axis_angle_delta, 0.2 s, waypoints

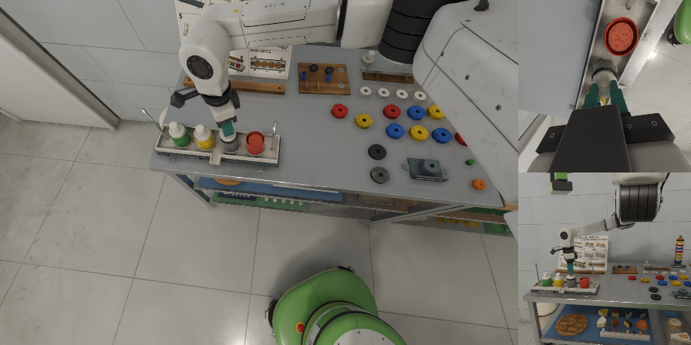R 822 129 121, 0 0 -100, -100 1 0, 23. Base. Head -24 69. Camera 493 172 583, 33 -15 -93, -41 -91 0

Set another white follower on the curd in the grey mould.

position: -0.1 -0.1 -0.4; rotation: 0.00 -0.11 0.99 0.4; gripper: 1.5
base: 0.0 0.0 0.0
head: 0.7 -0.1
